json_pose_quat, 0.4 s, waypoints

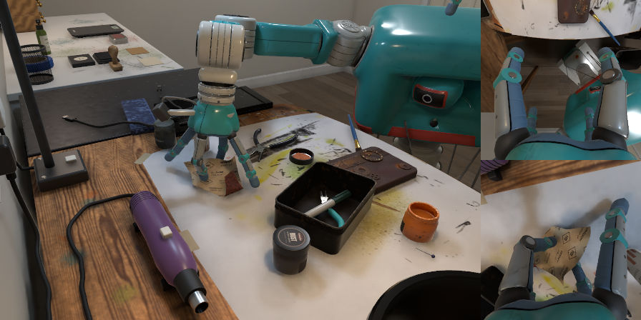R 613 -467 18, 19 -5 -98, -96 19 -19, 20, tips 0 -17 122, 87 0 116, 0 16 121, -87 0 116. L 417 -39 277, 0 0 -100, 0 -100 0, 126, tips 0 73 123, 73 0 123, 0 -73 123, -73 0 123. Camera 1125 -276 369, -83 -22 -52, -26 96 1
{"right": {"position": [0.613, -0.467, 0.018], "rotation": [0.056, -0.631, 0.770, -0.079], "gripper": 0.020, "thumb": [0.000, -0.017, 0.122], "index": [0.087, 0.000, 0.116], "middle": [0.000, 0.016, 0.121], "ring": [-0.087, 0.000, 0.116]}, "left": {"position": [0.417, -0.039, 0.277], "rotation": [0.000, -1.000, 0.000, 0.001], "gripper": 0.126, "thumb": [0.000, 0.073, 0.123], "index": [0.073, 0.000, 0.123], "middle": [0.000, -0.073, 0.123], "ring": [-0.073, 0.000, 0.123]}}

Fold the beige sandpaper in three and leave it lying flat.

{"right": {"position": [0.610, -0.465, 0.017], "rotation": [0.073, -0.719, 0.687, -0.078], "gripper": 0.017, "thumb": [0.000, -0.015, 0.122], "index": [0.096, 0.000, 0.109], "middle": [0.000, 0.014, 0.122], "ring": [-0.095, 0.000, 0.109]}}
